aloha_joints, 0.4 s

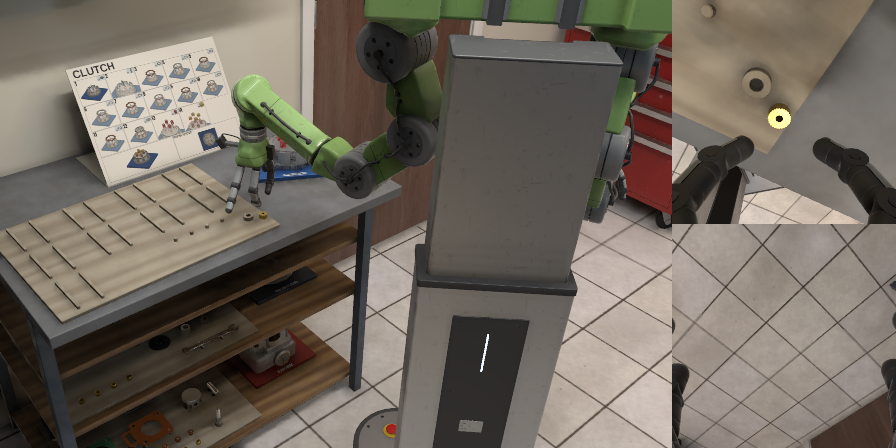R joints 20 -32 51 99 105 165 -6, 349 -297 85, 0 0 -100, 0 100 0, 126, tips 18 -74 147, 18 74 147, -18 74 147, -18 -74 147. L joints 58 -24 57 79 122 146 -132, 270 493 68, 1 0 -100, 96 -27 1, 126, tips 18 99 131, 18 -104 128, -18 -28 147, -18 28 147. Torso joints 748. Base. Camera -1206 246 976, 83 3 -55, 6 -100 3
[1.009, -0.417, 0.994, 1.378, 2.125, 2.554, -2.302, 1.00, 0.018, 0.099, 0.131, 0.018, -0.104, 0.128, -0.018, -0.028, 0.147, -0.018, 0.028, 0.147, 0.355, -0.555, 0.891, 1.728, 1.828, 2.880, -0.098, 1.00, 0.018, -0.074, 0.147, 0.018, 0.074, 0.147, -0.018, 0.074, 0.147, -0.018, -0.074, 0.147, 0.748, 0.000, 0.000, 0.000]

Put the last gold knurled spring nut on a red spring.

[1.011, -0.420, 0.991, 1.381, 2.125, 2.548, -2.301, 1.00, 0.018, 0.094, 0.135, 0.018, -0.105, 0.126, -0.018, -0.026, 0.147, -0.018, 0.026, 0.147, 0.355, -0.555, 0.891, 1.728, 1.828, 2.880, -0.098, 1.00, 0.018, -0.074, 0.147, 0.018, 0.074, 0.147, -0.018, 0.074, 0.147, -0.018, -0.074, 0.147, 0.748, 0.000, 0.000, 0.000]
